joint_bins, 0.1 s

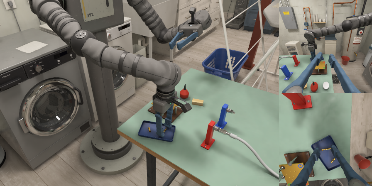R joints 72 3 -75 33 -141 99 -16, 693 -95 28, 0 0 -100, 26 -96 0, 41. L joints 17 26 2 108 -110 97 -93, 510 146 250, 21 -96 -19, -97 -17 -19, 25. Camera 1124 -531 639, -65 49 -58, 62 78 -4

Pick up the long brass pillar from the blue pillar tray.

128 126 128 124 128 126 127 85 128 128 128 128 128 128 128 50
